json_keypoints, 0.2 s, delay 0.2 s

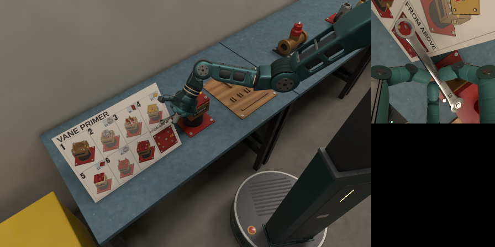R 215 541 156, 24 27 -93, 85 -52 7, 12, tips 0 -12 135, 15 9 137, -12 7 135. Base. Camera -452 591 950, 62 -8 -78, -15 -99 -2
{"arm": {"points": [186.4, 508.9, 268.3, 201.6, 549.0, 155.1, 229.0, 532.4, 157.4], "thumb": [0.0, -12.5, 134.7], "index": [15.0, 8.7, 137.3], "middle": [-11.5, 6.7, 134.9]}, "base": [0.0, 0.0, 0.000]}

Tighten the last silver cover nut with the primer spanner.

{"arm": {"points": [198.2, 523.9, 270.3, 220.5, 555.4, 156.3, 235.5, 542.1, 157.3], "thumb": [0.0, -11.6, 134.1], "index": [8.9, 5.6, 133.2], "middle": [-9.1, 5.0, 133.8]}, "base": [0.1, 0.0, 0.000]}
